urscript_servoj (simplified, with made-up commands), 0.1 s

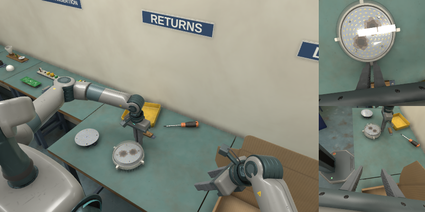R joints 114 90 -96 127 -58 75 -36, 419 -347 266, 15 56 -82, 97 -26 0, 60. L joints 85 26 -95 98 -96 83 -106, 599 83 36, 0 0 -100, -1 100 0, 9. Torso joints 664. Base. Camera -49 -470 968, 65 42 -63, 54 -84 -1
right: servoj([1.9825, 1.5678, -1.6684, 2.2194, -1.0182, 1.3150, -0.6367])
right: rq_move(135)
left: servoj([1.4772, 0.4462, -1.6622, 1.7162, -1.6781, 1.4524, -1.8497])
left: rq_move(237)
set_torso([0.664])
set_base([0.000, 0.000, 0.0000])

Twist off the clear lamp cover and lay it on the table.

left: servoj([1.4718, 0.4441, -1.6651, 1.7123, -1.6831, 1.4484, -1.8512])
left: rq_move(255)
set_base([0.000, 0.000, 0.0005])
